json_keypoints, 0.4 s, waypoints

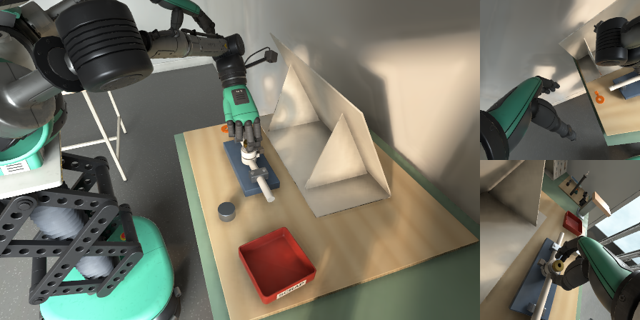R 523 -297 97, 0 -1 -100, -20 -98 1, 31, tips 15 24 124, 24 70 125, 6 70 126, -10 40 66, -21 39 60. L 495 -41 261, 0 0 -100, -100 0 0, 96, tips 15 12 123, 21 -106 124, 4 -106 125, -13 -107 122, -28 -104 102. Camera 268 -786 533, 31 67 -67, 89 -46 -5
{"right": {"points": [523.7, -296.4, 217.2, 528.4, -272.3, 97.0, 518.1, -322.3, 97.4], "thumb": [15.1, 24.3, 123.8], "index": [24.0, 70.2, 125.2], "middle": [6.1, 70.5, 125.8], "ring": [-9.9, 40.4, 66.2], "little": [-21.5, 38.7, 59.7]}, "left": {"points": [495.4, -41.0, 381.3, 437.3, -40.9, 261.4, 553.3, -40.8, 261.3], "thumb": [15.1, 12.0, 123.1], "index": [21.1, -105.7, 124.2], "middle": [4.0, -106.2, 125.3], "ring": [-12.5, -106.9, 121.6], "little": [-28.1, -104.4, 102.2]}}

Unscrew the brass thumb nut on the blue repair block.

{"right": {"points": [524.8, -297.3, 217.6, 527.0, -279.5, 97.5, 520.0, -315.3, 97.7], "thumb": [15.1, 32.5, 123.8], "index": [24.0, 60.8, 125.2], "middle": [6.1, 63.9, 124.7], "ring": [-9.9, 40.6, 65.8], "little": [-21.3, 38.6, 59.7]}, "left": {"points": [495.7, -41.1, 381.1, 437.5, -41.1, 261.2, 553.5, -40.9, 261.1]}}
